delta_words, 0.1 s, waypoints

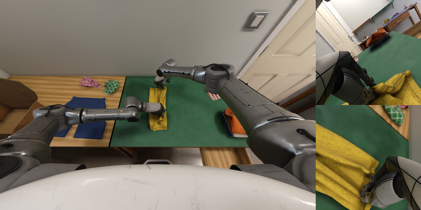R 38 662 618, 32 95 7, -93 30 21, 0, tips 17 44 135, 25 50 134, 9 55 136, -11 52 132. L 28 651 347, 39 92 5, -91 39 -13, 0, tips 17 -40 135, 26 -55 136, 2 -53 136, -11 -50 130. Base. Head 0 56. Camera 1496, 0 83 55, 100 0 0

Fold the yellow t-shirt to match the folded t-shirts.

R right 8 up 6 away 1 tipleft 3 open 1t506541478i494481490m497487493r500500500 L right 16 up 11 away 1 tipleft 4t505461480i493524488m504513493r500498500 B500500500 E501500
